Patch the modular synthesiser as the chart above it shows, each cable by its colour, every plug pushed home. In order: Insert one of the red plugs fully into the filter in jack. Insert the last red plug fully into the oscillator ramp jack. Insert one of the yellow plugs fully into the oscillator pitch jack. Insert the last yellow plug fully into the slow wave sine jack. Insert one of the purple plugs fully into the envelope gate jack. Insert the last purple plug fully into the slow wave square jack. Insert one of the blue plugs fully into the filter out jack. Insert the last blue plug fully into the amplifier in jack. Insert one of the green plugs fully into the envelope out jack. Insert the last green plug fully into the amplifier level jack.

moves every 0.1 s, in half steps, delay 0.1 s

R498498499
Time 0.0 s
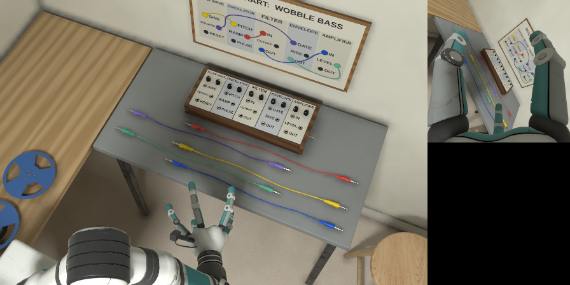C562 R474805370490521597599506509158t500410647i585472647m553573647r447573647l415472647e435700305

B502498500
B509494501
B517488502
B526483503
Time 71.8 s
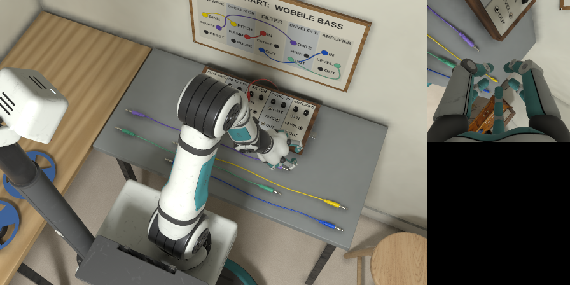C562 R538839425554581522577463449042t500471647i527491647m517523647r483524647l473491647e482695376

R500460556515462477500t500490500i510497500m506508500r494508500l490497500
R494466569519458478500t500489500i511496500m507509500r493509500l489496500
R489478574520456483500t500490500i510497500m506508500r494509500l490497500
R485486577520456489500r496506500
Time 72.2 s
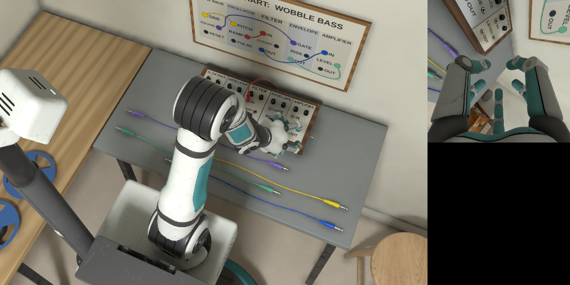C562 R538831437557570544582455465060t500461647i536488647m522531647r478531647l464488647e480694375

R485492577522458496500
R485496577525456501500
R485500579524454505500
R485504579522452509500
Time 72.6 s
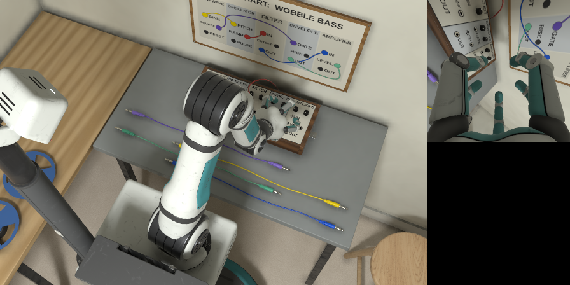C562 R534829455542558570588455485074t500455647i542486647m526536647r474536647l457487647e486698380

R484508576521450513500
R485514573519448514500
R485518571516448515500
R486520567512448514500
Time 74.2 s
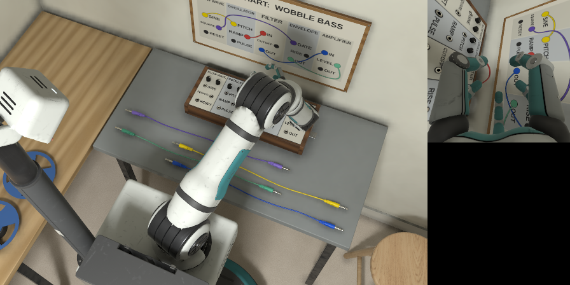C562 R524837491462542582579468553074t500455647i543486647m526536647r474537647l457486647e510725398

R473518534
R472518538
R476518539
R482516534
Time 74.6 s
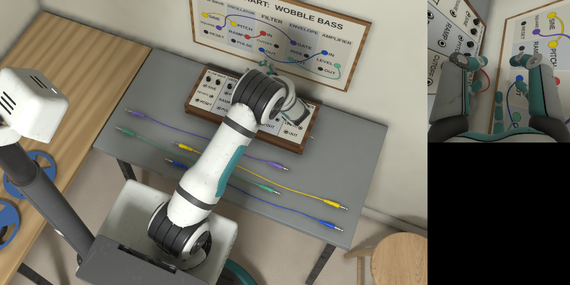C562 R518842498462542582578467553074t500455647i543486647m526536647r474537647l457486647e508729403

R488514528
R493508517
R496502507
hold
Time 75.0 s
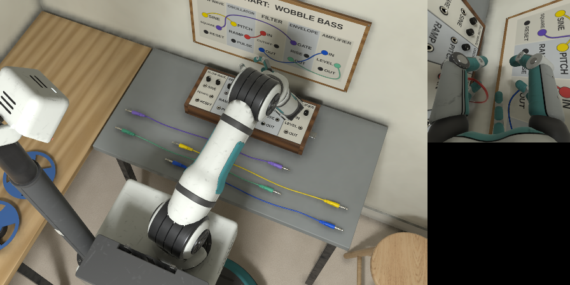C562 R515845504462542582578467553074t500455647i543486647m526536647r474537647l457486647e506733407

hold
R501498498
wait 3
R501496498t500504500i496501500m498497500r502497500l504501500
R501494498502500501500t500508500i493502500m496494500r504494500l508502500
R502490499504500501500t500511500i490503500m494491500r506491500l510503500
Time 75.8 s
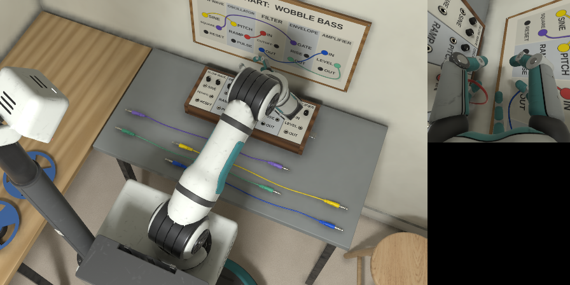C562 R515845505462542582579467553073t500455647i542486647m526536647r474536647l458487647e506733407

R502486499505500504500t500511500i489504500m493490500r507490500l511503500
R504482501508500507500t500511500i488504500m493490500r507490500l511504500
R506480502510502507500t500511500i488504500m493490500r507490500l512504500
R508476502512502508500t500511499i488504499m493490499r507490499l512504499
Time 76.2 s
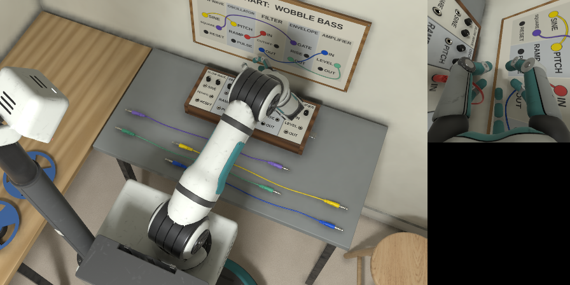C562 R516842505461538584579467551047t500469647i530490647m519525647r481526647l470490647e507733407

R508470502514500508500t500511499i488504499m493490499r507490499l512504499
R508468502516500509500t500511499i488504499m492490499r507490499l512504499
R510466503516500509500t500502499i496501498m498497498r502497498l505503498
R510464503514502508500t500507496i489503494m493491494r507491494l513506493
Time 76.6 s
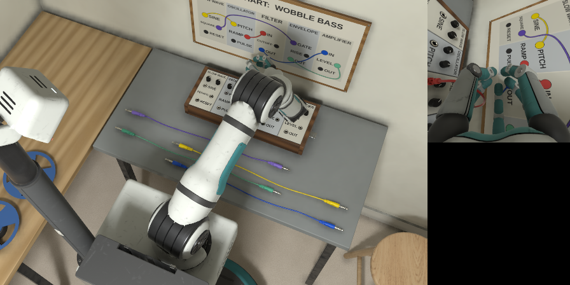C562 R517837506460527588582468547020t500482646i517495647m511514647r489515647l481493648e508734406

R510464503512502508500t500501500i498500500m499499500r501499500l501502499
R508464502511500505500t500502502i499500502l498501501
R508464500507500504500i501500503m500500503r500501503
R508462500507502504500t500501501i500500501m500500501l500501500
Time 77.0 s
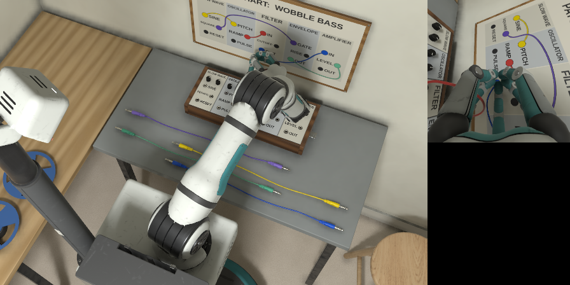C562 R519829507460516590584468544012t500486646i512496646m508511645r492511645l485494646e509734406

R508462500507502504500t500507496i490504494m494492495r506492495l513505494
R508464500507502504500t500502500i499501500m499499500r501499500l501501500
R508464500507502504500t500504498i495502497m497496497r503496497l505502497
R506464500508502502500t500509495i487504492m492489492r508490492l511504493
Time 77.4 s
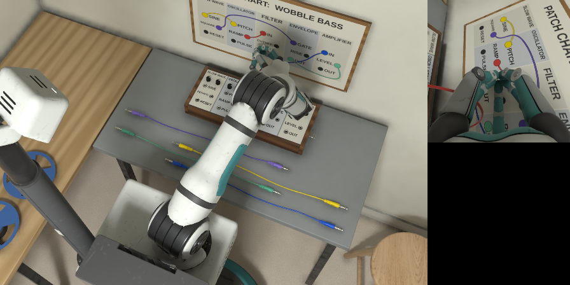C562 R521822508460510591586469541006t500489645i510497645m506509646r493508645l487495645e509732404

R506464500508502502500t500500501i500500501m500500501r500501501l499500501
R506470500506502502500t500503498i495502497m497495497r503497498l504502498
R504480499503500503500t500509494i486505491m492488491r508490492l512505493
Rt500499500i501500500m501500500r500502501l503502501
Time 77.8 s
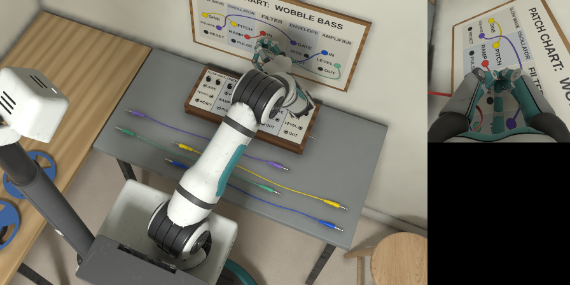C562 R522815509462505592587469538006t500489646i511497646m506509646r493508645l486495646e508729403

hold
Rl501502502
R501496498
Rl504503499
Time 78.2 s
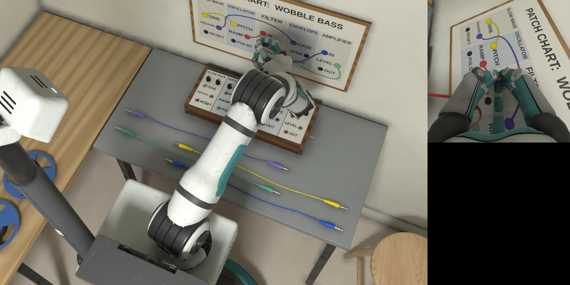C562 R522814509462504592587469538008t500488646i512496647m507510647r493509646l486495648e508729403

R501492498501500498500t500501500
R501488498l505503499
R501484496500500500500
R503482497l505504498
R502480499l506504497
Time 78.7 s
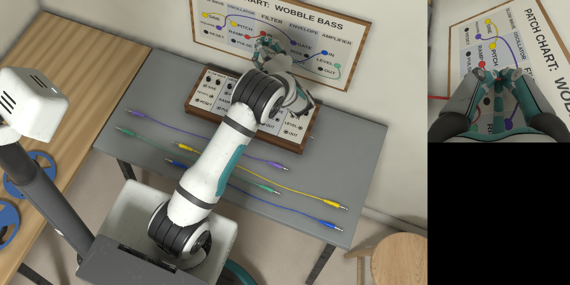C562 R522813509462503592588469537009t500488647i512496647m508510647r493509646l486495649e508729403

R501498496500500500500l507505496
hold
R502496499l508505496
hold
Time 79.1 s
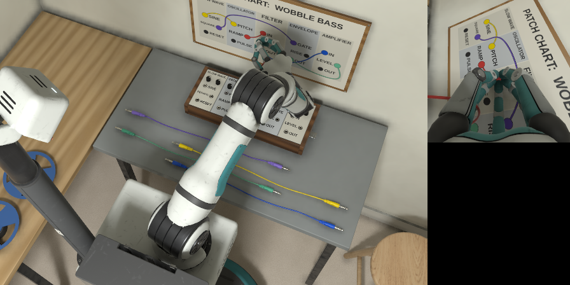C562 R522813509462502593588470537009t500488647i512496647m508510647r493510646l488496648e508729403

Rl507504496
hold
hold
R504502495497502497500
R508510488495506494500l506503496
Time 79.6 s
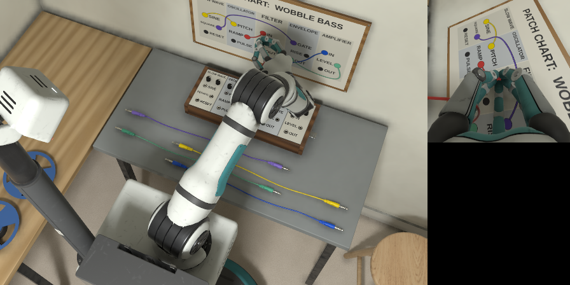C562 R522813509462502593588470536009t500488647i512496647m508510647r493510646l488497647e508729403

R513520479495514496500
R517530470494524498500l506503496
R520532466496528499500r500499500
R518528466496530499500
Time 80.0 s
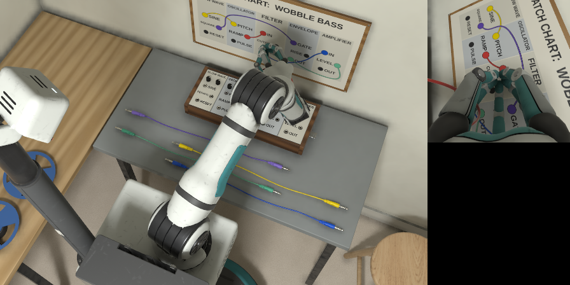C562 R526818504475506597591469525009t500488647i512496647m508510647r493511647l490498646e508727402

R518524466496532499500l504502498
R520518466496534499500l504501498
R517514472496528499500l501500500
R511510478498520499500l500499500
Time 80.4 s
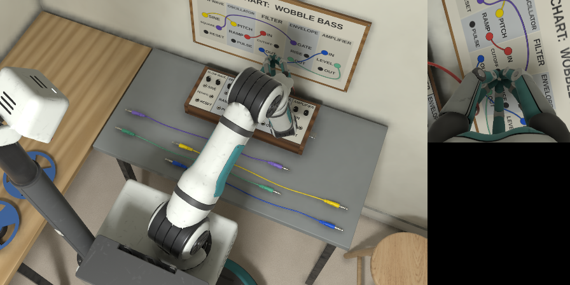C562 R531823498498509600595468504009t500488647i512496647m508510647r493511647l490498646e506725401

R506504487498512499500l499499501
R504500495
R501498496500500500500l500499500
hold
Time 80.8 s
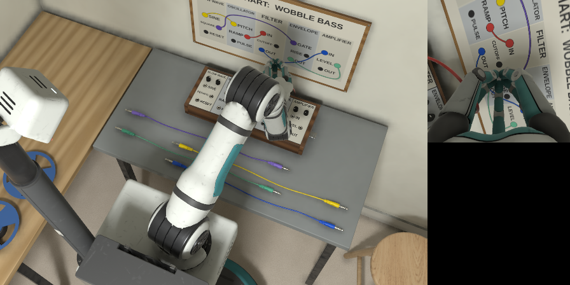C562 R533824496505510599595468498009t500488647i512496647m508510647r492511647l489497647e505724401

hold
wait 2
R498496499
hold
R498498499
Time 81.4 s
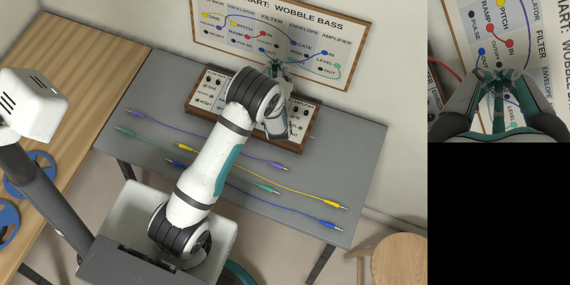C562 R533824496505510599595468498009t500488647i512496647m508510647r492511647l489496647e505724401

hold
hold
hold
R504496495500504500500
R507496492500506500500
